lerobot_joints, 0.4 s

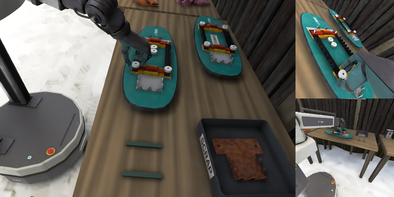R joints 15 83 50 26 -56 -49, 649 -84 923, -1 -1 -100, 92 40 -2, 32, tips 15 24 122, 23 71 123, 6 71 123, -9 31 77, -18 32 68. Torso joints 692. Base. Camera 705 -640 1338, 1 68 -73, 99 10 10
{"j1.pos": 15.5, "j2.pos": 82.7, "j3.pos": 50.0, "j4.pos": 26.2, "j5.pos": -56.0, "j6.pos": -48.7, "grip.pos": 34, "thumb_x.pos": 15.2, "thumb_y.pos": 24.4, "thumb_z.pos": 122.3, "index_x.pos": 23.3, "index_y.pos": 71.3, "index_z.pos": 123.3, "middle_x.pos": 5.9, "middle_y.pos": 71.0, "middle_z.pos": 123.1, "ring_x.pos": -9.0, "ring_y.pos": 31.3, "ring_z.pos": 77.1, "little_x.pos": -18.0, "little_y.pos": 31.7, "little_z.pos": 67.7, "t1.pos": 692.0, "forward.pos": 0.0, "left.pos": 0.0, "turn_left.pos": 0.0}

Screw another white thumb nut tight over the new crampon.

{"j1.pos": 18.4, "j2.pos": 83.8, "j3.pos": 145.6, "j4.pos": 36.4, "j5.pos": -88.2, "j6.pos": -97.6, "grip.pos": 34, "thumb_x.pos": 15.2, "thumb_y.pos": 24.4, "thumb_z.pos": 122.3, "index_x.pos": 23.3, "index_y.pos": 71.3, "index_z.pos": 123.5, "middle_x.pos": 5.9, "middle_y.pos": 71.1, "middle_z.pos": 123.2, "ring_x.pos": -9.2, "ring_y.pos": 31.5, "ring_z.pos": 77.3, "little_x.pos": -18.1, "little_y.pos": 32.3, "little_z.pos": 70.8, "t1.pos": 692.0, "forward.pos": 0.1, "left.pos": 0.0, "turn_left.pos": 0.0}
